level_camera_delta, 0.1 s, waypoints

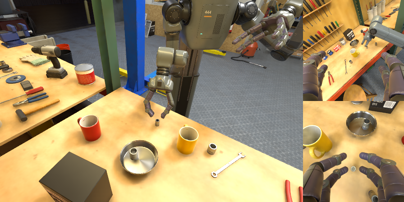R 46 485 546, -9 84 -53, -99 0 16, 34, tips 22 -27 175, 22 26 175, -22 26 175, -22 -25 175. L 436 181 657, -72 51 -47, -30 39 87, 151, tips 22 88 176, 22 -88 176, -22 -88 176, -22 88 176. Camera 578, 2 60 80, 100 -4 0

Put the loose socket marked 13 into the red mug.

R499500500500500499503t500499500i500502500m500502500r500498500 L499501500
